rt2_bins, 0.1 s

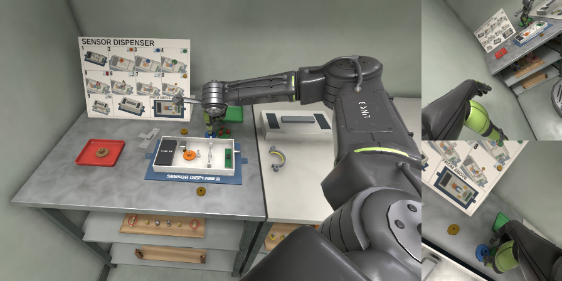R 540 -374 842, 1 1 -100, 77 -64 0, 15, tips 15 25 125, 15 68 126, 6 43 74, -10 40 66, -21 39 59. L 268 414 1075, 0 0 -100, -85 53 0, 96, tips 15 12 123, 21 -106 124, 4 -106 125, -13 -107 122, -28 -104 102. Base. Head -36 45. Camera 87 -47 1334, 57 -41 -71, -59 -81 0

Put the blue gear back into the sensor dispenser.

0 127 128 123 129 128 128 214 128 128 128 128 128 128 128 128 128 128 128 128 128 128 128 128 128 128 128 128 128 0 128 128 128 128 128 128 128 128 128 128 128 128 128 128 128 128 128 128 128 128
